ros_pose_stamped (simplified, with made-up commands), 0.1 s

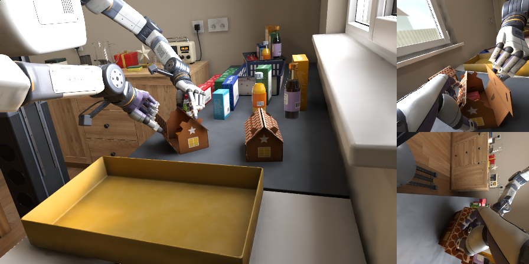R 363 -9 84, 58 28 -77, -52 85 -8, 11, tips 15 29 124, 15 65 125, 6 43 74, -10 40 66, -22 39 59. L 415 106 71, 3 -52 -85, -72 58 -38, 60, tips 15 4 124, 15 -98 126, 6 -44 74, -10 -40 66, -22 -39 60. Base. Camera 678 -716 369, -25 89 -38, 97 23 -9
right_pose: {position: {x: 0.3632, y: -0.0089, z: 0.0842}, orientation: {x: -0.265, y: 0.901, z: 0.058, w: 0.338}}
right_gripper: {position: 0.0106}
right_thumb: {thumb_x: 0.0149, thumb_y: 0.0286, thumb_z: 0.1242}
right_index: {index_x: 0.0152, index_y: 0.0651, index_z: 0.1252}
right_middle: {middle_x: 0.0062, middle_y: 0.0433, middle_z: 0.0737}
right_ring: {ring_x: -0.0102, ring_y: 0.0399, ring_z: 0.0660}
right_little: {little_x: -0.0217, little_y: 0.0388, little_z: 0.0593}
left_pose: {position: {x: 0.4145, y: 0.1064, z: 0.0706}, orientation: {x: 0.383, y: -0.883, z: 0.255, w: 0.095}}
left_gripper: {position: 0.0596}
left_thumb: {thumb_x: 0.0151, thumb_y: 0.0040, thumb_z: 0.1245}
left_index: {index_x: 0.0152, index_y: -0.0977, index_z: 0.1257}
left_middle: {middle_x: 0.0063, middle_y: -0.0435, middle_z: 0.0740}
left_ring: {ring_x: -0.0096, ring_y: -0.0401, ring_z: 0.0664}
left_little: {little_x: -0.0217, little_y: -0.0392, little_z: 0.0599}
base: {forward: 0.0000, left: 0.0000, turn_left: 0.000}

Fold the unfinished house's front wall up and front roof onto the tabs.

right_pose: {position: {x: 0.3558, y: -0.0133, z: 0.0602}, orientation: {x: -0.265, y: 0.901, z: 0.058, w: 0.338}}
right_thumb: {thumb_x: 0.0152, thumb_y: 0.0281, thumb_z: 0.1240}
right_index: {index_x: 0.0149, index_y: 0.0653, index_z: 0.1253}
right_middle: {middle_x: 0.0061, middle_y: 0.0435, middle_z: 0.0731}
right_little: {little_x: -0.0214, little_y: 0.0388, little_z: 0.0592}
left_pose: {position: {x: 0.4141, y: 0.1057, z: 0.0704}, orientation: {x: 0.383, y: -0.883, z: 0.254, w: 0.095}}
left_gripper: {position: 0.0588}
left_thumb: {thumb_x: 0.0150, thumb_y: 0.0039, thumb_z: 0.1245}
left_index: {index_x: 0.0151, index_y: -0.0966, index_z: 0.1252}
left_middle: {middle_x: 0.0063, middle_y: -0.0436, middle_z: 0.0739}
left_ring: {ring_x: -0.0096, ring_y: -0.0401, ring_z: 0.0665}
left_little: {little_x: -0.0215, little_y: -0.0392, little_z: 0.0600}
